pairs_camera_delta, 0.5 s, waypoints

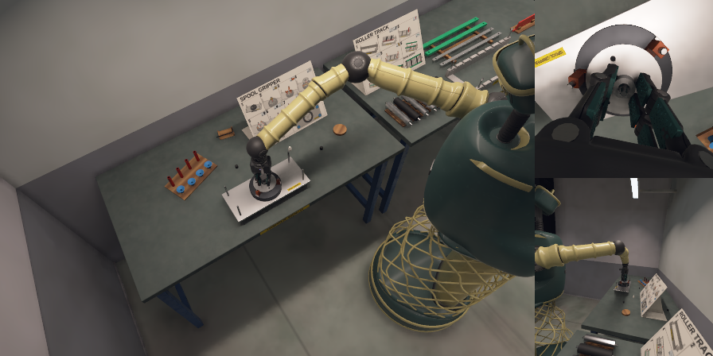R -15 6 1599, 11 54 83, -99 -4 15, 27. Base. Camera 2289, -11 -55 -83

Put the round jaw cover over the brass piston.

position x=+0 y=+0 z=+0 rotation rx=+0.0 ry=-0.1 rz=+0.0 grip=+14 | base forward=+0 left=+0 turn_left=+0.0
